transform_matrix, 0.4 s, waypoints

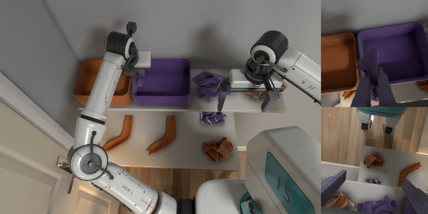R 372 13 1294, 0 0 -100, 0 100 0, 128. L 520 369 1293, 40 0 -91, 0 -100 0, 12. Base. Camera -3 202 1923, 51 11 -86, 6 -99 -8
right matrix: -1.000 0.000 0.000 0.372 0.000 1.000 0.000 0.013 0.000 0.000 -1.000 1.294; gripper: 0.128
left matrix: 0.915 -0.004 0.404 0.520 -0.004 -1.000 0.000 0.369 0.404 -0.002 -0.915 1.293; gripper: 0.012
base: 0.000 0.000 0.000

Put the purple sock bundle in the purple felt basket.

left matrix: 0.925 -0.004 0.379 0.581 -0.002 -1.000 -0.006 0.370 0.379 0.005 -0.925 1.209; gripper: 0.010
